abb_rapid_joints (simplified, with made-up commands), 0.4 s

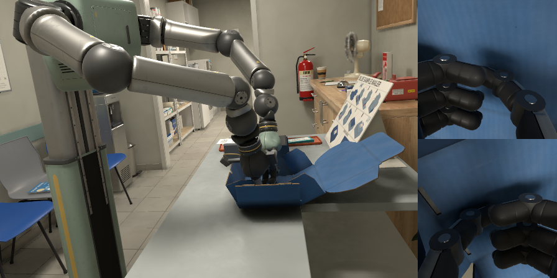R joints 66 27 -89 74 -57 -9 40, 597 -82 18, 12 30 -95, -1 95 30, 0, tips 0 2 144, 23 11 108, 0 11 108, -23 11 108. L joints 77 22 -111 75 -41 3 52, 589 34 16, 10 -38 -92, 6 93 -37, 0, tips 0 -3 144, 23 -11 108, 0 -11 108, -23 -11 108. Torso joints 829. Base. Camera 825 -963 393, -38 90 -22, 92 37 -10
T_ROB_R: MoveAbsJ [66.1,27.3,-88.9,74.0,-56.5,-9.0,40.5], v10, fine, tool0;
T_ROB_R: g_MoveTo 0.0;
T_ROB_R: Set_thumb [0.0,1.9,144.5];
T_ROB_R: Set_index [23.0,11.1,108.0];
T_ROB_R: Set_middle [0.0,10.7,108.1];
T_ROB_R: Set_ring [-23.0,11.2,108.0];
T_ROB_L: MoveAbsJ [77.1,22.1,-111.0,75.4,-40.6,2.9,51.5], v10, fine, tool0;
T_ROB_L: g_MoveTo 0.0;
T_ROB_L: Set_thumb [0.0,-3.0,143.6];
T_ROB_L: Set_index [23.0,-10.8,108.3];
T_ROB_L: Set_middle [0.0,-11.4,108.3];
T_ROB_L: Set_ring [-23.0,-11.3,107.9];
Set_torso [828.8];
Set_base [0.0,0.0,0.0];

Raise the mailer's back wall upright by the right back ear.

T_ROB_R: MoveAbsJ [65.3,27.8,-88.7,75.6,-56.7,-10.5,42.7], v30, fine, tool0;
T_ROB_R: g_MoveTo 1.9;
T_ROB_R: Set_thumb [0.0,-9.6,149.6];
T_ROB_R: Set_index [23.0,10.8,108.8];
T_ROB_R: Set_middle [0.0,11.0,108.1];
T_ROB_R: Set_ring [-23.0,10.7,108.5];
T_ROB_L: MoveAbsJ [77.0,21.8,-111.8,74.8,-40.6,3.9,49.4], v20, fine, tool0;
T_ROB_L: g_MoveTo 7.5;
T_ROB_L: Set_thumb [0.0,14.0,151.0];
T_ROB_L: Set_index [23.0,-10.9,108.2];
T_ROB_L: Set_middle [0.0,-11.9,109.0];
T_ROB_L: Set_ring [-23.0,-11.4,107.9];
Set_torso [828.0];
Set_base [-0.1,0.1,0.0];
